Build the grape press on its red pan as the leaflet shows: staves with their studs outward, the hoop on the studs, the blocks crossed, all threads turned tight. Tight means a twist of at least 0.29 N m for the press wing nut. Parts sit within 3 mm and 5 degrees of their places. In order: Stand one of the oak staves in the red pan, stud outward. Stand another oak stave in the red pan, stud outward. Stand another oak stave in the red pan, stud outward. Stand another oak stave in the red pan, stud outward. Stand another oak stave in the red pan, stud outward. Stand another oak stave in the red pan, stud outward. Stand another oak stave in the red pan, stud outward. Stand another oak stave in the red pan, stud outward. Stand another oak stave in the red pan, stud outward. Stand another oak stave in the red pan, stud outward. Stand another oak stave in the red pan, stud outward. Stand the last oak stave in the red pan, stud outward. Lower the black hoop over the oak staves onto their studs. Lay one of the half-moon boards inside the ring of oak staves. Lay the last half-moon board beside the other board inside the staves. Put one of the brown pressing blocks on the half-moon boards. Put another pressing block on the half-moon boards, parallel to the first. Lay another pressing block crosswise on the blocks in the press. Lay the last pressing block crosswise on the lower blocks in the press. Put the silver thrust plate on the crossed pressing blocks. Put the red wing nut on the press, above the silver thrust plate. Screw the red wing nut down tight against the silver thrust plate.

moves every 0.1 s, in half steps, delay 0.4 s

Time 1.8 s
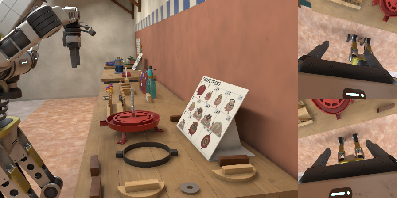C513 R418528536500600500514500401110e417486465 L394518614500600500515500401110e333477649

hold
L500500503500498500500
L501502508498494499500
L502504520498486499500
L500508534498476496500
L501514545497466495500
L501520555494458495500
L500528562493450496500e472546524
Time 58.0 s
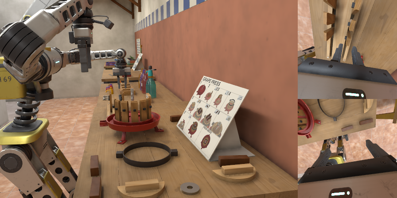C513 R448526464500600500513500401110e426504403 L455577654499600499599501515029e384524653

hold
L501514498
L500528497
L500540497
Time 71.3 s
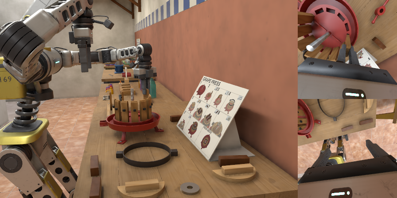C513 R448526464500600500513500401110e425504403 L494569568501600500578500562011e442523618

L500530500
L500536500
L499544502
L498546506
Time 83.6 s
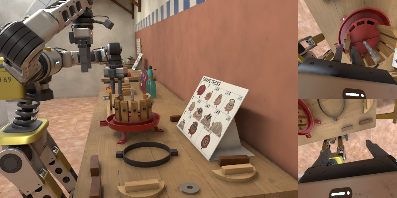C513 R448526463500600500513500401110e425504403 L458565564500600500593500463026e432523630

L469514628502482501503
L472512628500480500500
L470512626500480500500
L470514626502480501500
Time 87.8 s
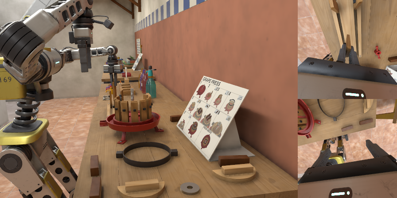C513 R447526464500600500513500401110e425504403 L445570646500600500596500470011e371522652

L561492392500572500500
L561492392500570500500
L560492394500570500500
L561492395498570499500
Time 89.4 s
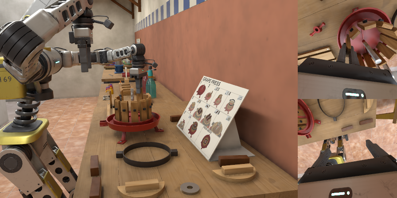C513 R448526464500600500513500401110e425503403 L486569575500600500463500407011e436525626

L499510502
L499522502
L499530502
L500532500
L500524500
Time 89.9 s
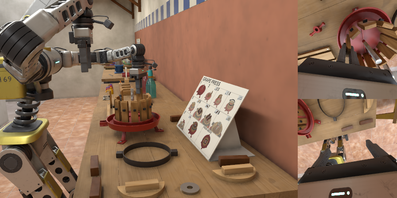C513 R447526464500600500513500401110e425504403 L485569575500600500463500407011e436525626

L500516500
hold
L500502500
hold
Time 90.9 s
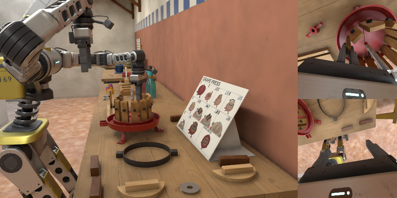C513 R447526463500600500513500401110e425504403 L485577575500600500464500407011e435528627

L500478500
L500460500
L500442500
L498440509500496500500
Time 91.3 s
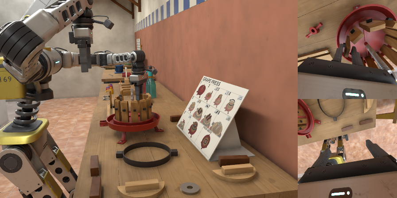C513 R447526464500600500513500401110e425504403 L485577575500600500463500407026e435528627

L492454522500488500500
L485474550500472500500
L475492580500454500500
L468504604500442500500
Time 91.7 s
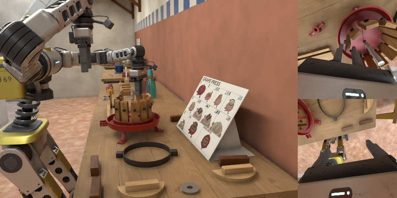C513 R448526464500600500513500401110e425504403 L485569575500600500463500407026e435525626

L464510616499436502500
L464512618499432502500
L464512618500432500500
L463512620502432501500
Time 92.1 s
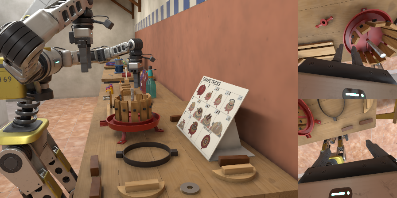C513 R448526463500600500513500401110e425504403 L482562585500600500483500402026e429522633

L463512620502432501500
L463510620502432501503
L463512620500434500500
L464512621500434500500
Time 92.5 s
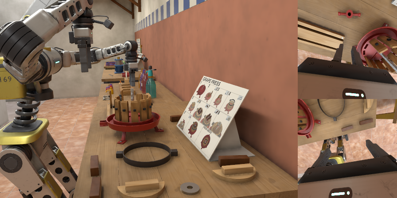C513 R448526464500600500513500401110e425504403 L475564607500600499526499403026e412524645

L464512621502432501500
L463512620502432501500
L462514617501434498500
L465518611501436498500
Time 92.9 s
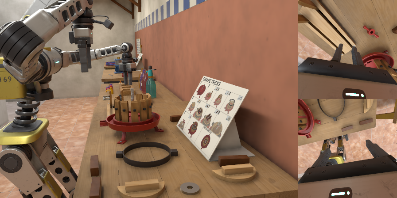C513 R447526463500600500513500401110e425504403 L466567637500600499574500433029e396524651

L470526602502442501500
L478532580502456501500
L483536551503472500500
L491530526501486498500
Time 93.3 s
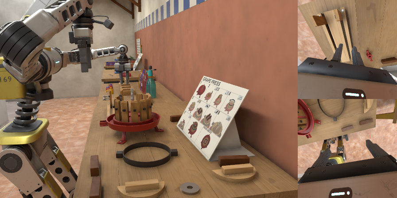C513 R448526463500600500513500401110e425504403 L459570659500600499596500472029e387524652

L497522510500494500500
L502512501
hold
hold
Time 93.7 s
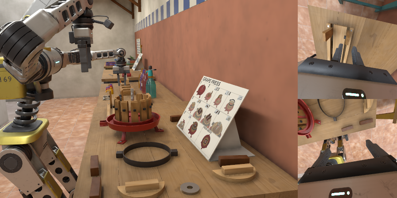C513 R448526464500600500513500401110e425504403 L452576680500600500599500512029e386525652

L500500500
hold
L500508500
L500522500
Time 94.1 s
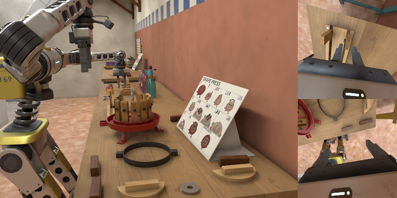C513 R448526464500600500513500401110e425504403 L452580681500600499599500514029e386525652

L500534500
L501542498
L500540497
L498526499501500498500
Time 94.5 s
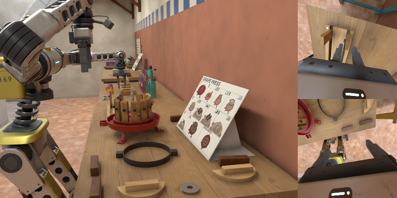C513 R447526463500600500513500401110e425504403 L452581681500600500599500514029e386525652

L500512500501502498471
L500504500
L500502500500500500500
hold
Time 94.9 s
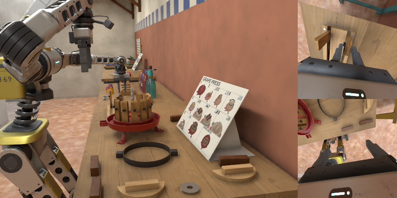C513 R448526464500600500513500401110e425504403 L452589681500600500599500514029e386527652

L500494500
L500480500
L501456498
L501434498e499482502
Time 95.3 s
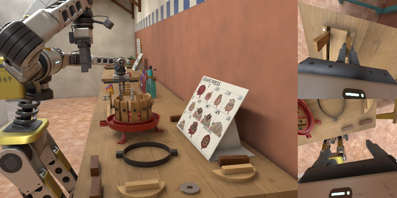C513 R447526463500600500513500401110e425503403 L452590681500600500599500514011e386527652

Re504504501 L503428481500506500500
L507438448500514500500
L509454414502524501500
L511470390499530502500
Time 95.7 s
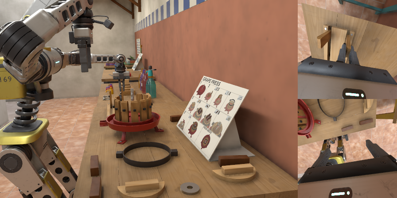C513 R447526464500600500513500401110e425504403 L452583681500600500599500514011e385526652

L514482377499534502500
Re498500499 L517490371499536502500e511494499
L515494369497536500500
L515494369497536500500
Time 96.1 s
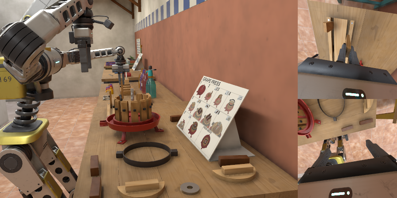C513 R448526464500600500513500401110e426504403 L453571668500600501600500501011e383524653

L515494369499536502500
L515494369500534500500
L515492369498534499500
L514492371497536500500
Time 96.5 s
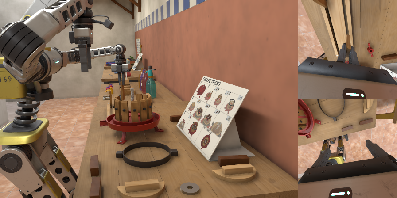C513 R447526463500600500513500401110e426504403 L456569640500600501597500475011e385523653

L515492372499536502500e587498471
L515492372500536500500e593494460
L513494375500534500500e590496455
L512496385497530500500e585498448
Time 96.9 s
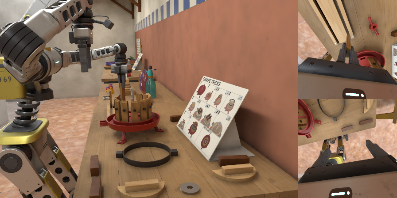C513 R447526464500600500513500401110e426504403 L460567612501600501587500451011e397524650

L511502405497526500500
L508510431500520500500
L506514458498512499500
L503516481
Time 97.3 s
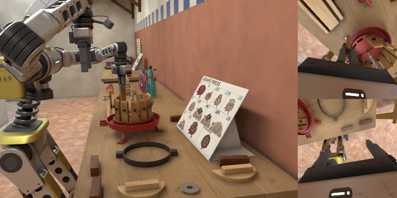C513 R448526463500600500513500401110e426504403 L463566585500600501571500430011e417524642

L501510496
hold
hold
L499512502502500501500
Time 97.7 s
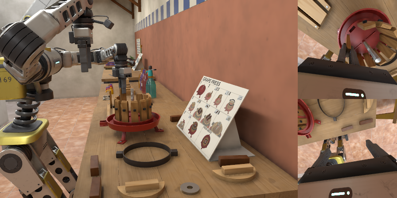C513 R448526463500600500513500401110e426504403 L465568572500600500562500421011e428524634

L499524502
L500532500
L498532499
L500526500
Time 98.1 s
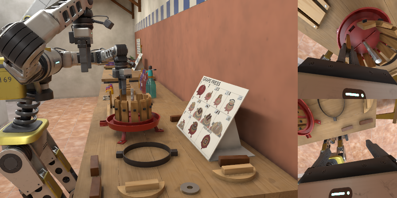C513 R448526463500600500513500401110e426504403 L465569572500600500562499421011e428525634

L500516500
hold
hold
L500502500500500500515
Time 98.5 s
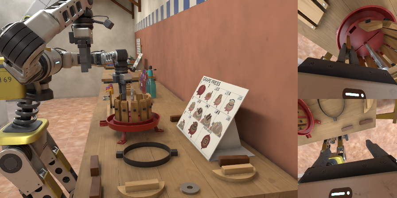C513 R448526464500600500513500401110e426504403 L464576572500600500562500421011e428528634

hold
hold
hold
L500498500
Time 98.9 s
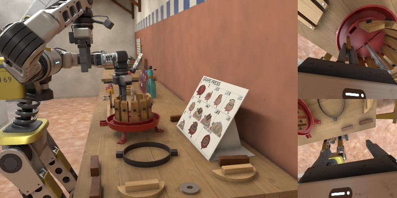C513 R447526463500600500513500401110e426504403 L464577572500600500562500421011e428529634

L500486500
L500470500
L500450500
L500438503
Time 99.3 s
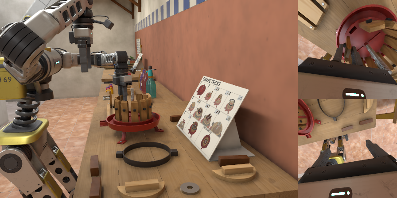C513 R447526463500600500513500401110e426504403 L464577572500600500562500421026e428529634

L496446515500496500500
L489464532502490501500
L479484566502482501500
L472498593500474500500
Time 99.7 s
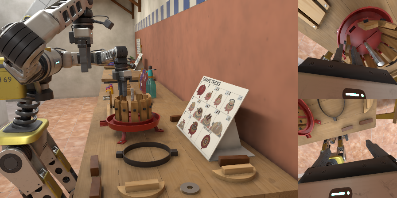C513 R448526464500600500513500401110e426504403 L464569572500600500562500421026e428526634

L466506612500468500500
L465510620500466500500
L465512620500466500500
L465512620500466500500
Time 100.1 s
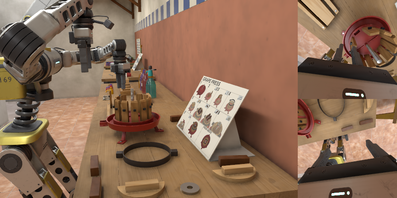C513 R448526463500600500513500401110e426504403 L461563582500600501569501428026e423523638

L464512621500466500500
L463512620502466501503
L464512618502466501500
L465512620500466500500
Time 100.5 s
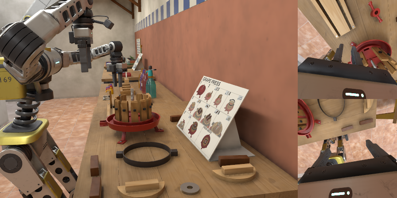C513 R447526464500600500513500401110e426504403 L454565608500600500585500448026e400524650

L464510621500466500500
L464510621502466501500
L465512620502466501500
L465516617501466498500
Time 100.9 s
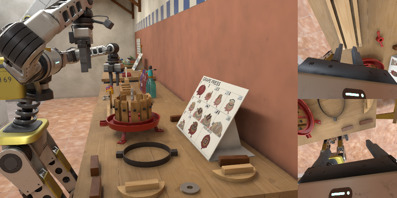C513 R447526463500600500513500401110e426504403 L446567634500600500596500471029e379523653

L466522607501470498500
L472530593500474500500
L482534566502482501500
L489534538502490501500
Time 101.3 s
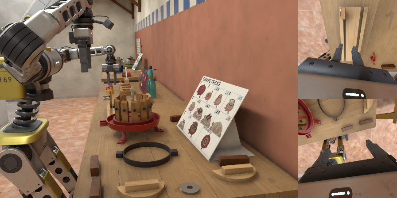C513 R448526463500600500513500401110e426504403 L438570660499600500600501496029e368521652

L497526516
L499518504501498498500
hold
L501502498
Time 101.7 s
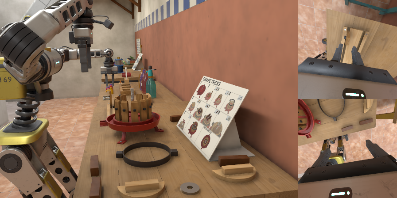C513 R447526464500600500513500401110e426504403 L432575676500600499599501513029e365520652

L501500498
hold
L500502500
L500514500
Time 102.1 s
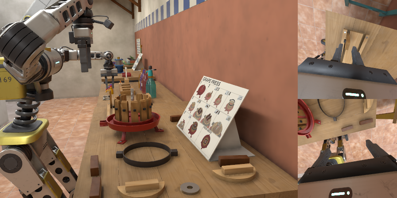C513 R447526464500600500513500401110e426504403 L432580678500600500599500515029e365520651

L500528500
L501540498
L500544497
L498534499
L500520500500500500471
